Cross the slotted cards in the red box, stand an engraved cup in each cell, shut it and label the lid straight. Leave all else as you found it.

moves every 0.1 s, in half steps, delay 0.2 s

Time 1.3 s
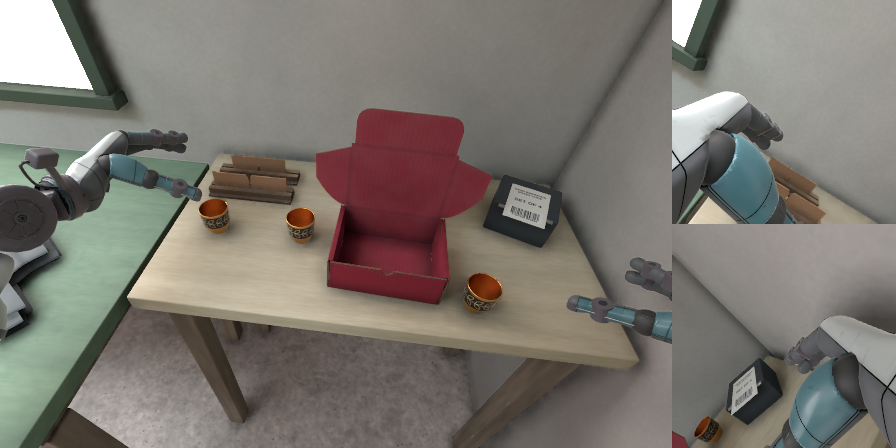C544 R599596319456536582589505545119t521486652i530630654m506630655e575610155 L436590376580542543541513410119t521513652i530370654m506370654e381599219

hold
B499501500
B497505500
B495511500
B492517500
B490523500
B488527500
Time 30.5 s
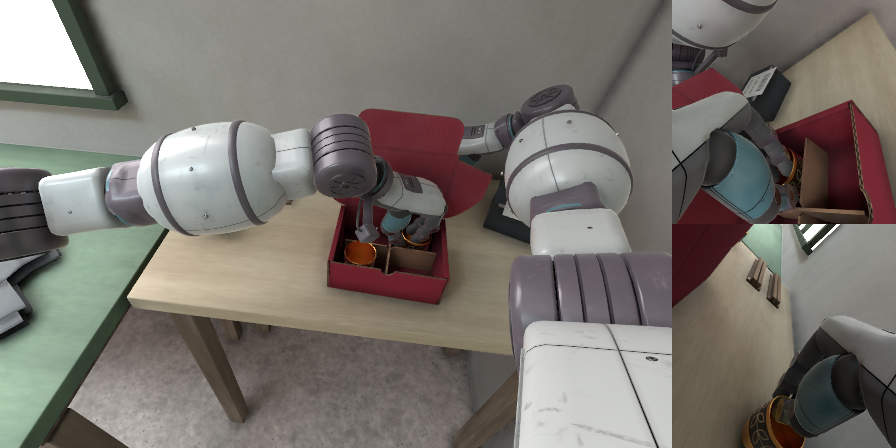C544 R559616407490595530406481529000t521551653i528567654m506567654e552560285 L535614359506597522404512473012t521459653i529427654m506426654e394579331

R501470497 L503500501t500500501
R512450482503498497500 Lm499499500
R526436464506498493500 L504500500
R539428445507498490500
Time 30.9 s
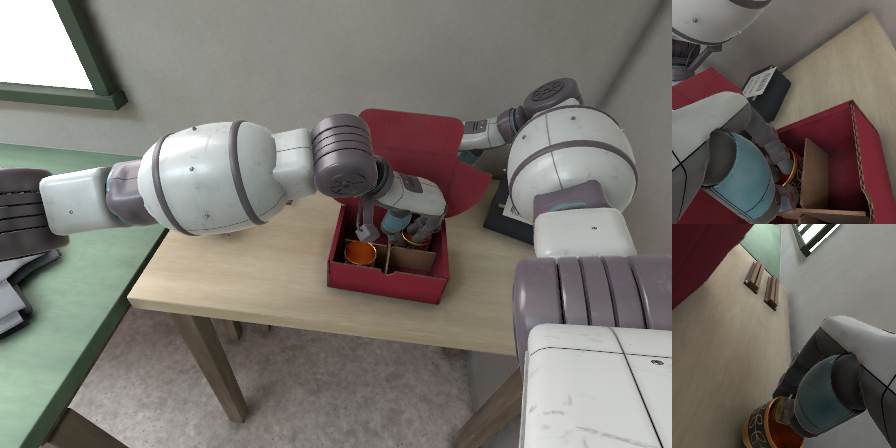C544 R560612407490595530406481529000t521551653i528567654m506567654e553560284 L536614359506597522404512473014t521459653i530425654m506425654e394579331

R541424436507498490500 L504498498
R538424428509498490500 L500492500
R533424426509498490500 L498482501t500501500i500498500m500499500
R528422424507500490500 L496466500
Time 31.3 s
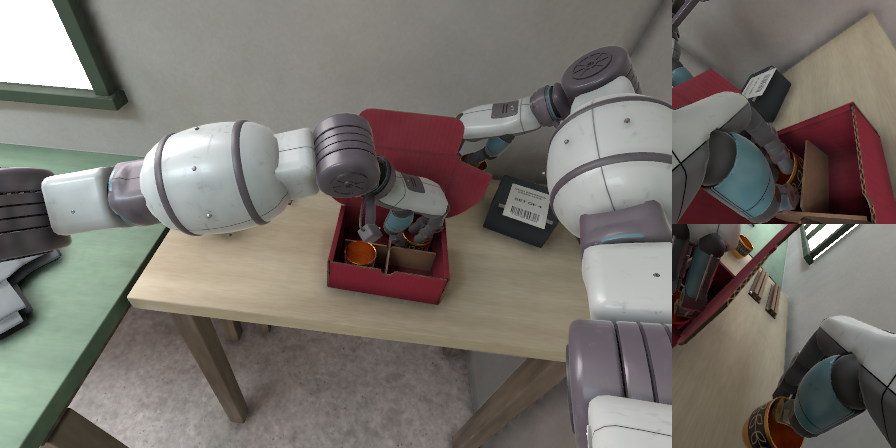C544 R568597395497594534405487527000t521551653i528567654m506567654e562566272 L536614359506597522404512473014t521459653i530425654m506424654e395579331

R521420423505502491500 L490454498497500503500e500474520
R513422420505504491500 L472454495492502506500t500501500
R503426418506506493500 L448462492486504508500
R488436418505508496500 L419476490481506511500
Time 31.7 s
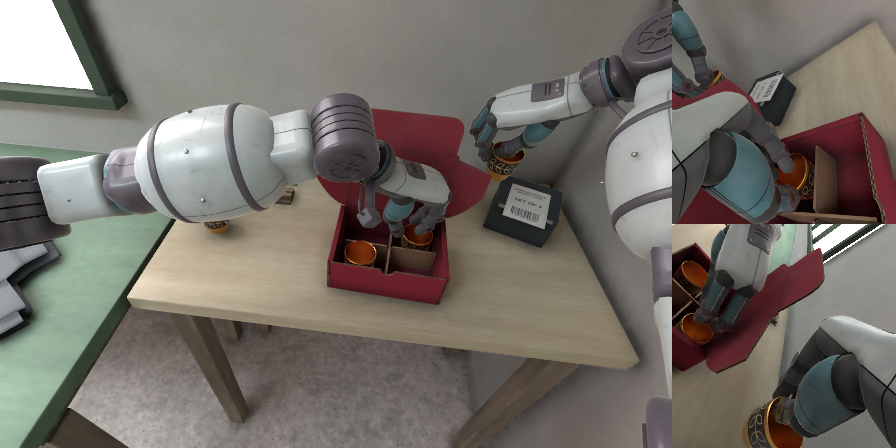C544 R573580380504592540404493527000t521551653i528567654m506567654e572570257 L535606359504598521404510473017t521460653i530423654m505424654e395576333

R475444419504510498500 L400482492476510511500
R460462426502510499500 L388486499475512507500
R450482432502510504500 L385488507477514502500
R438508440501508506500 L385492516481518496500e387476491
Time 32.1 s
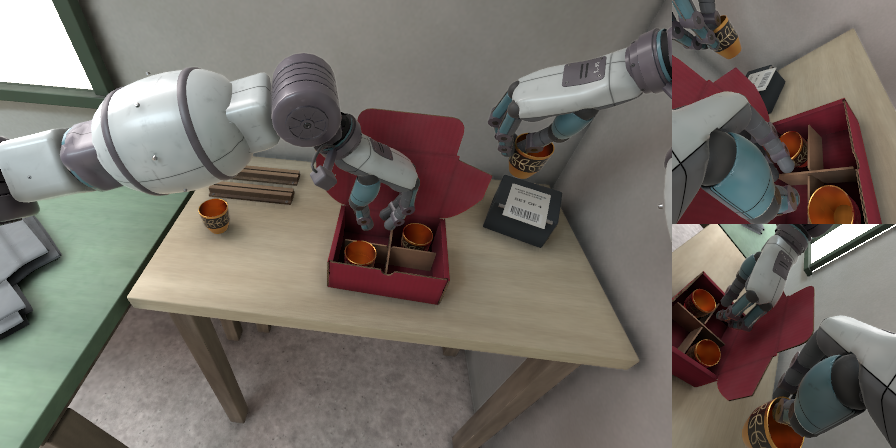C544 R570568363511590543406495533000t521551653i528567654m506567654e578573242 L517601357499600508403501478017t521461654i530423654m505423654e384571337

R429528448501508508500 L385494522484520489500e381476483
R424548457503506512500 L385498531493518484500
R423564464502506514500 L387502537500516480500
R425574474499504513500 L388508539507514482500
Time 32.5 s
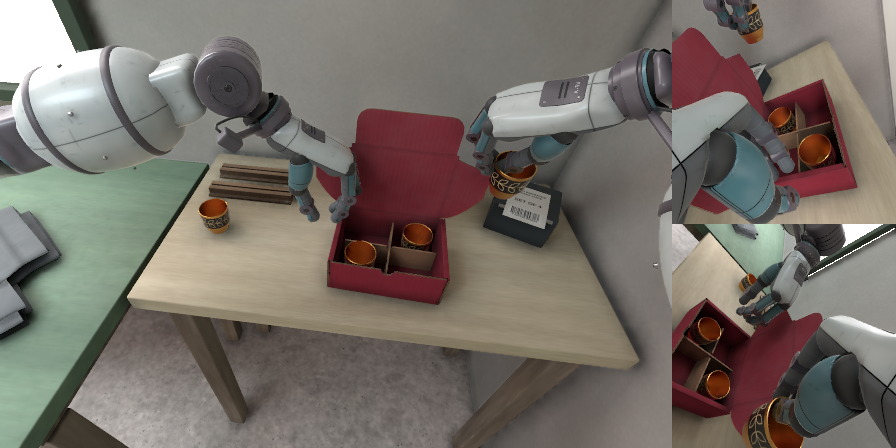C544 R557570351510589543409491539000t521551653i528567654m506567654e577580229 L494599359504600496401504490017t521461654i530423654m505423654e361567335

R430580481501502513500 L391512540514512483500
R437584486502500514500 L393518539520508487500
R443580490501500513500 L394522536524506489500
R458560495501500508500 L398522532525502493500e406464452
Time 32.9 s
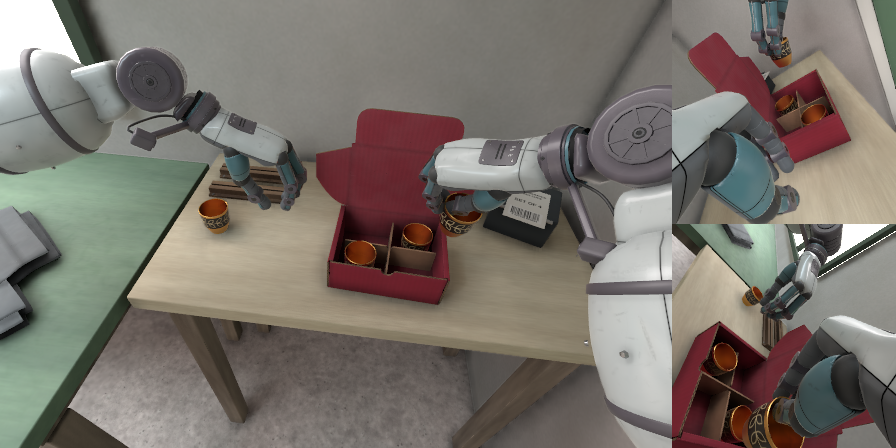C544 R542586346503590544411482542000t521551653i528567654m506567654e569592218 L472601368517598503401517500017t521461654i530423654m505423654e337564326

R474540496501498506500 L406522529525498498500
R488518499 L428518521520496500500
L455512511513498501500
R500502500 L480506504
